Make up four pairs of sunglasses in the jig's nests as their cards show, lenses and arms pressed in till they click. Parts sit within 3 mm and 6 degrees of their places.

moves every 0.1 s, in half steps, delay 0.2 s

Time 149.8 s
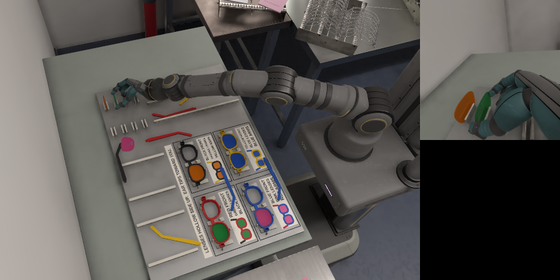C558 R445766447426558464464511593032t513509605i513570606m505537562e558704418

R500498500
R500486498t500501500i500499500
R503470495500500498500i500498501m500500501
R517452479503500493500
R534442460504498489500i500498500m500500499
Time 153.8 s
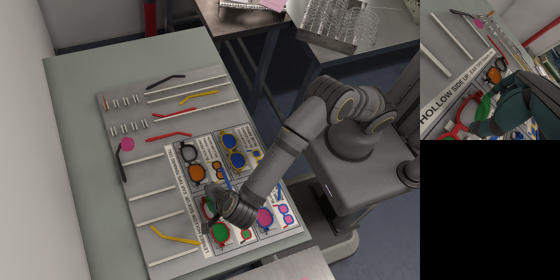C558 R520761359502600501464500593032t513508605i513569605m505537561e576676386

R498516500
R502512502
R503508504
R503504504
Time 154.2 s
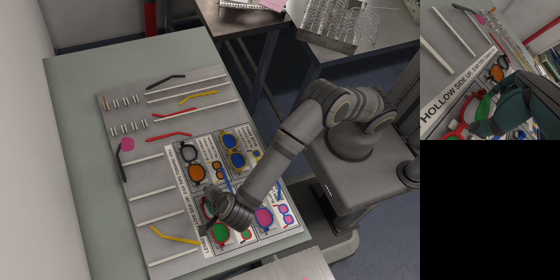C558 R520764359505600501465500594032t513508605i513569605m505537561e574678386

hold
hold
hold
hold
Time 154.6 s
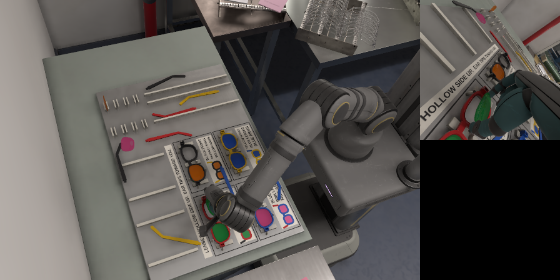C558 R520765359505600501465500594032t513508605i513569605m505537561e574678386

Rt500499500i500501500
Rt500498500i500502500
Rt500497500i500503500
Rt500497500i500504500
Rt500498500m500500501
hold
R500498500
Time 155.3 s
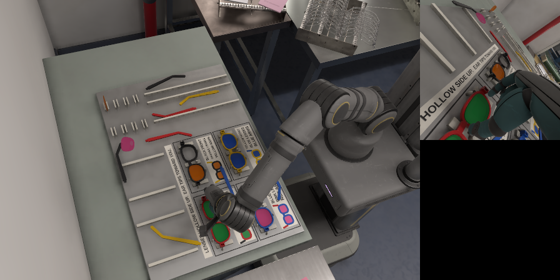C558 R520765359505600501465500594036t513506605i513572606m505537561e574678386

R500492500m500500501
R500482500
R500470502
R500466502
R500474502
